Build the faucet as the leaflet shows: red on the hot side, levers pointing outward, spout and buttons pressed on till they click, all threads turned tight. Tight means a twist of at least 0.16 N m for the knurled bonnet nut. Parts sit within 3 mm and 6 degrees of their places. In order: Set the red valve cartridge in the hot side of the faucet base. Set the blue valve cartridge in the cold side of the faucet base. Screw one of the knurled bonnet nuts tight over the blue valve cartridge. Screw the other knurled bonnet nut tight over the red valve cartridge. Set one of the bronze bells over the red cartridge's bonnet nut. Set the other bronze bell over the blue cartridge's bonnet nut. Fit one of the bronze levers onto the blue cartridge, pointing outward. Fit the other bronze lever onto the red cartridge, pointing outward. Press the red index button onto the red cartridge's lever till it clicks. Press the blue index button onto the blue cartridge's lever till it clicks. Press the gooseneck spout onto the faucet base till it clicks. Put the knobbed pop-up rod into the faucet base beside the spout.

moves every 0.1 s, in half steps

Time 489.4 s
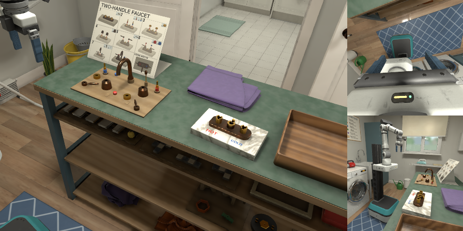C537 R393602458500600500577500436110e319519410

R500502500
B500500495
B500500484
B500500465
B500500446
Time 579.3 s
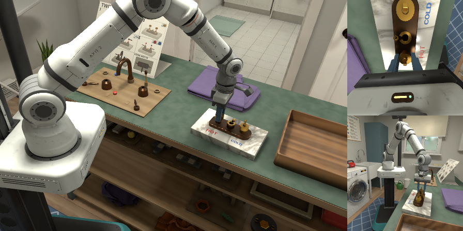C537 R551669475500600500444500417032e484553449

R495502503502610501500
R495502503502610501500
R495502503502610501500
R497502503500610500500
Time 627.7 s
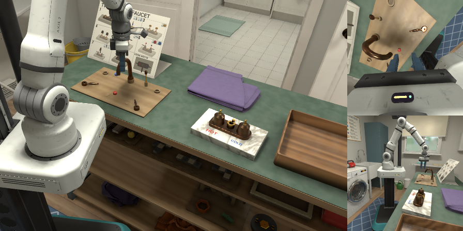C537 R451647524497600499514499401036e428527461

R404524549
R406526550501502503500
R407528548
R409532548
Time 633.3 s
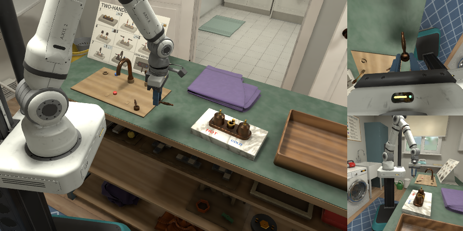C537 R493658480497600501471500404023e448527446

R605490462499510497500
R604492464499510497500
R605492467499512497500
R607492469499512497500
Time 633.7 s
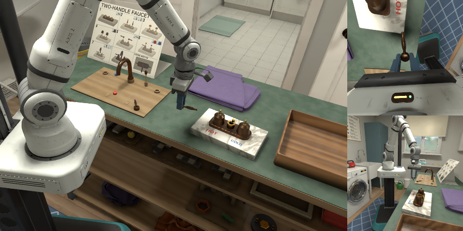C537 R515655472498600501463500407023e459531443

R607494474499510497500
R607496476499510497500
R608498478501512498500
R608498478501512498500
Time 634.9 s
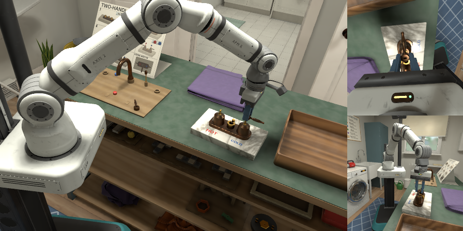C537 R573657462499600500446500416023e492559441

hold
R500502500500502500500
R498502499
hold
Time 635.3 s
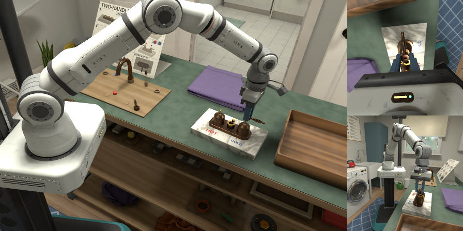C537 R573657462500600500445500417023e492559441

hold
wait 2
R500510500
R498518499
R498522499498498499500
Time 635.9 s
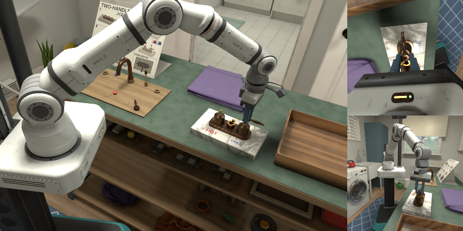C537 R573659461500600500445500417023e493560441

R498522499
R499524502
R500524500
R500514500
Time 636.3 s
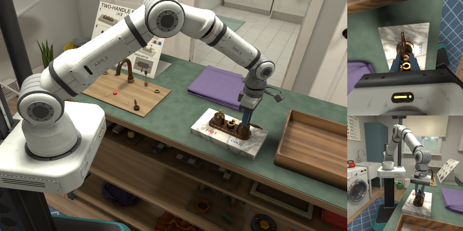C537 R573663462500600500446500416023e494562442

hold
hold
R500504500500500500510
R500504500500500500509
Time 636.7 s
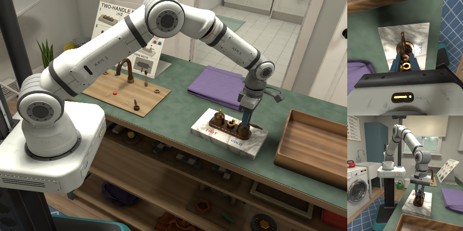C537 R573663462500600500446500416023e494562442

hold
hold
hold
hold
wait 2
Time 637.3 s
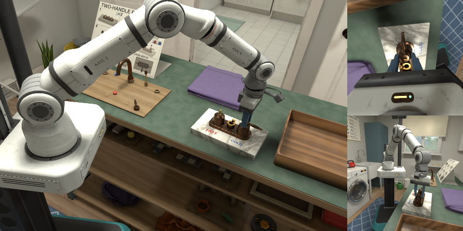C537 R573664462500600500446500416032e494562442

R496482501500502500500
R486464504501504498500
R459460516501510498500
R429468530500516500500
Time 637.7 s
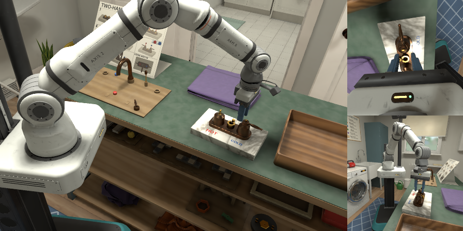C537 R567657464501600500441500419032e490556442

R412476537500518500500
R405484539500520500503
R404492538498520499500
R403496540498520499500
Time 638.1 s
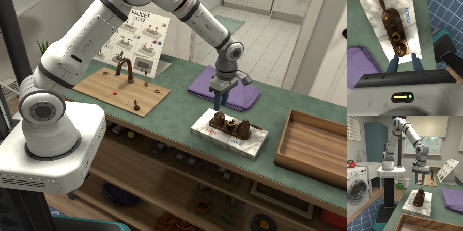C537 R546654472502600499430500429035e477544445

R403498540500520500500
R404500538500520500500
R404504538500520500500
R403506540500518500500
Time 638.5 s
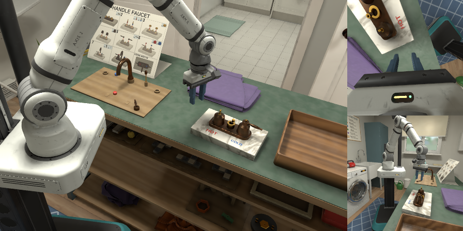C537 R525654481502600498420501440035e464536448

R404508538500518500500
R404508538498520499500
R404512538498520499500
R404514538500520500500
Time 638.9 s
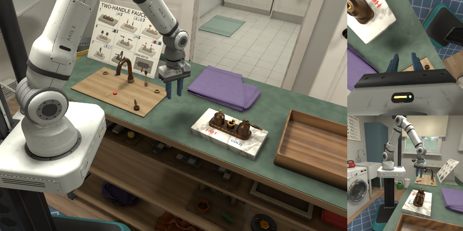C537 R504656489503600497412501453035e453531452

R404516538499520502500
R404520538499520502500
R404526536500520500500
R407530535500518500500
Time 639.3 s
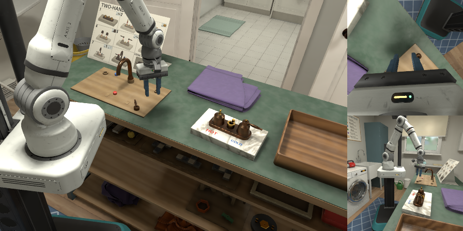C537 R483660497503600495406501467035e445530456

R414538533499518502500
R426544528499518502500
R452544518500514500500
R474536508500508500500
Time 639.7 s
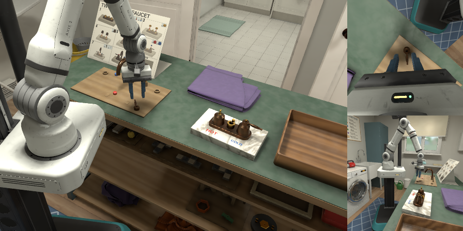C537 R470668502502600494403501478035e442532464

R491522503
R497510501502502501500
hold
hold
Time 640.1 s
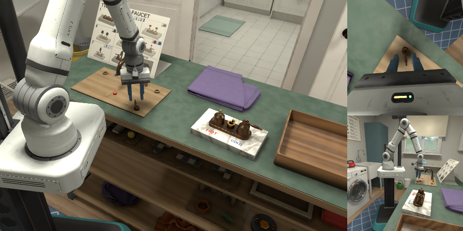C537 R469670502502600495402501479035e442533466

hold
hold
hold
R500520500
R500536500497502501500
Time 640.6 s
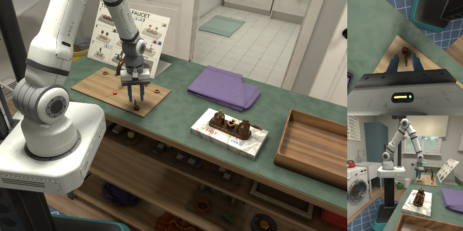C537 R469673502502600495402501479035e443534467

R501544498
R501544498499502502500
R499538497
R501530498
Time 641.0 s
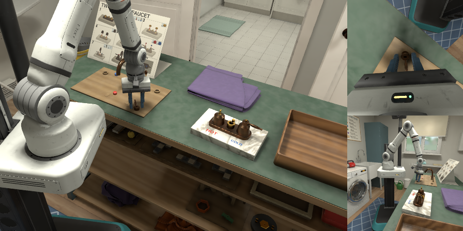C537 R469680502501600494402499481035e447539473

R500518500
hold
hold
R498502499500500500465
hold
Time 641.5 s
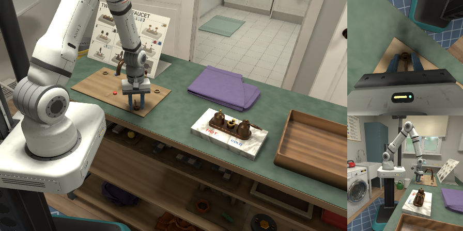C537 R469682502501600494402499481035e448540475

R500502500
hold
hold
hold
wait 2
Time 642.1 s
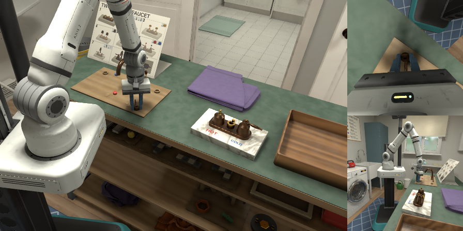C537 R469682502501600494402499481023e448540475

R504482499500496500500
R511458497500492500500
R530440491502484501500
R553432486502478501500
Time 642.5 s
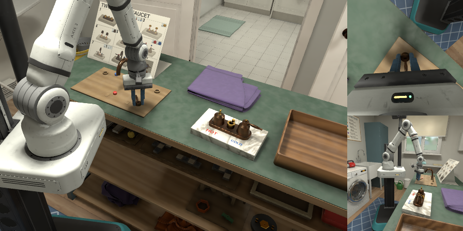C537 R472674501501600495403500474023e446536468

R572438479502476501500
R584446475500476500500
R591456473500476500500
R593462471501476498500
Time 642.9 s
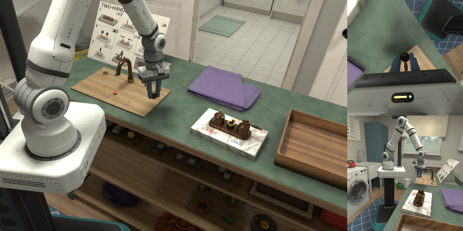C537 R489661496501600496410499457023e449531458

R596470468503476499500
R596474468502476501500
R599478467500474500500
R599482467500474500500
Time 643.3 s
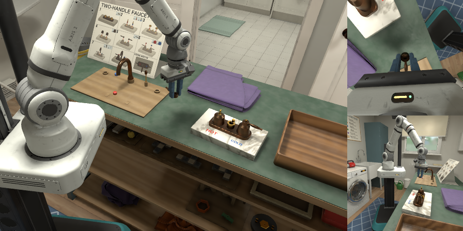C537 R508656490501600498418499443023e456533452

R597486466500476500500
R599488467500476500500
R599494467502476501500
R599500467502476501500
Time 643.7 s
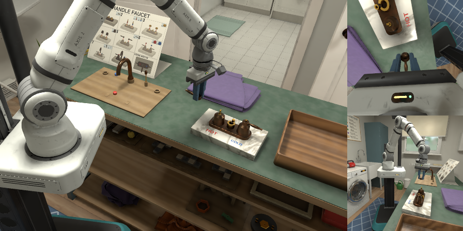C537 R532652482500600499432499427023e467538449

R595508468500476500500
R585516473500478500500
R559524481500482500500
R533526488500488500500
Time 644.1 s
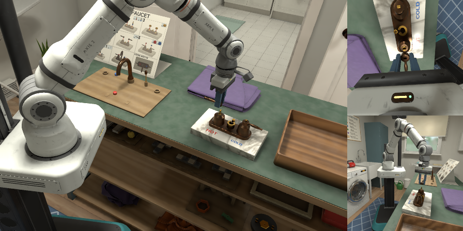C537 R550655476499600500445499417023e478546448

R514518496501494498500
hold
R500502500
hold
hold
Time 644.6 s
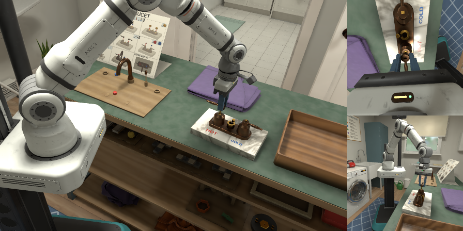C537 R552657476500600500447500415023e480548448

hold
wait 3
R497510497
R495518496
R497522497
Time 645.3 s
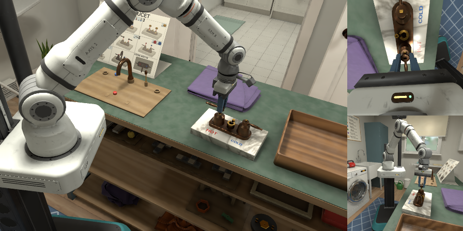C537 R551659475500600500447500415023e480548448

R500524500
R500524500
R500522500
R498516499
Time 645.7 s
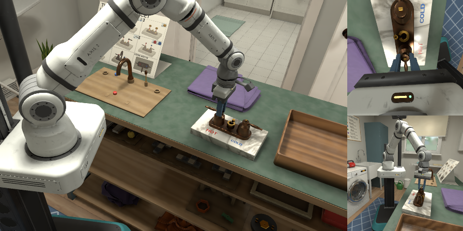C537 R551664475500600500447500415023e482550448

hold
hold
R500504500
R500504500499502502510
R500504500499502502509
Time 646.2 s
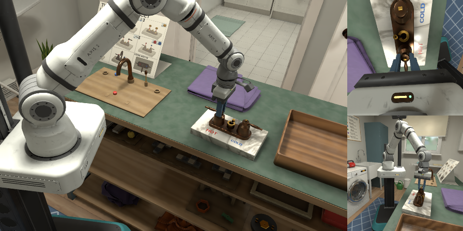C537 R551664475500600500446500416026e483551448

R500504500500500500500
hold
hold
hold
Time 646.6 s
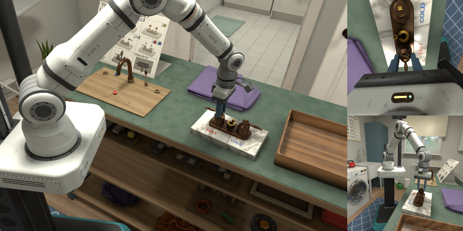C537 R551664475500600500446500416032e483551449

R495482503502502501500
R486464506
R456462519503506503500
R426472535503510505500
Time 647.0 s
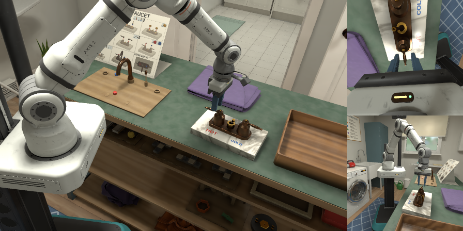C537 R545657478498600502443500418032e478546448

R406484543504512508500
R401490546504514508497
R401496546506514506500
R399500547506514506500
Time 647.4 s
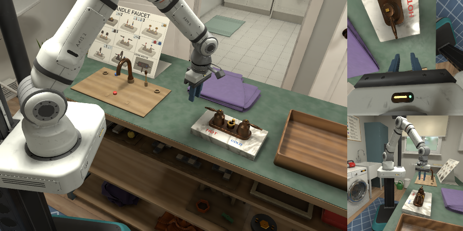C537 R523655488494600506435500424029e467538450

R399504545506512506500
R401506546506512508500
R401508546506514508500
R402508548506514506500
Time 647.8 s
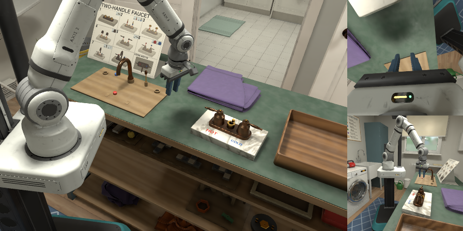C537 R501656498490599510428500431029e457533453

R400510548506512506500
R401512546506512506500
R403514546506514506500
R402514548507514504500
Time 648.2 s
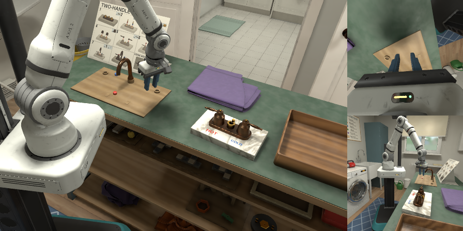C537 R480658508488598515421500438029e448531457

R402516548509512505500
R402518548508512507500
R405522547506514506500
R407526548507514504500
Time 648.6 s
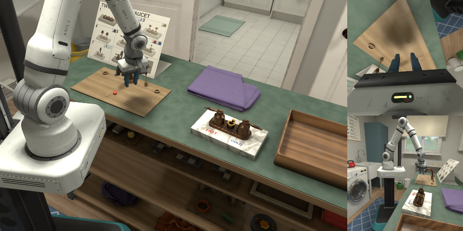C537 R459662518487597521416500446029e440530462

R411528549509512505500
R421532544507510504500
R443532532505508504500
R465528522506506502500
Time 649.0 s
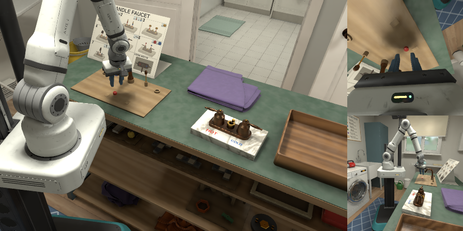C537 R444668527486595526412500453029e435532469

R486518512
R496510505
hold
hold
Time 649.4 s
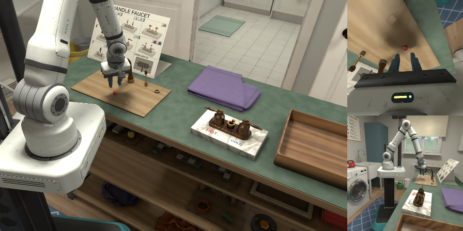C537 R443670528486595528411501454029e434534472

hold
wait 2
R497518503499500502500
R494534506
R493544508
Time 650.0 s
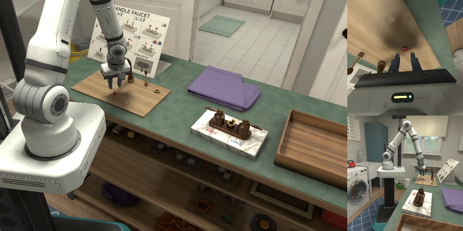C537 R442673529485595528411500454029e435536475

R494544506
R497538503
R500530500498500499500
R500520500
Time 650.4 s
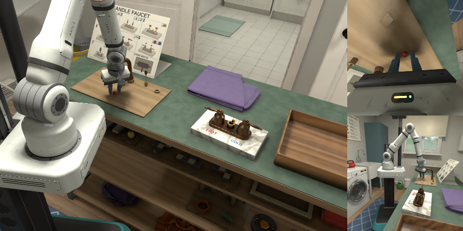C537 R442681530485595527411499453029e437541481

hold
R499504497
R499502497502500501471
hold
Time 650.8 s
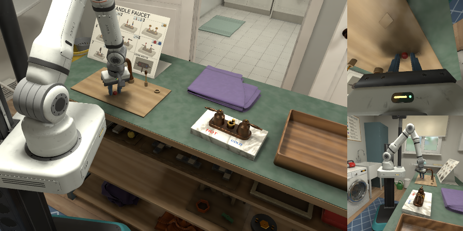C537 R442681530485595527412500453029e437541482

hold
hold
hold
hold
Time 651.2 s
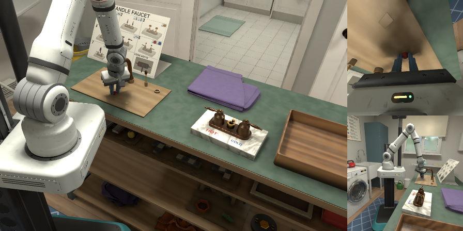C537 R442681530485595527411500453017e437541481

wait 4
R498506499
hold
hold
R509488492499494502500
R523472482500486500500
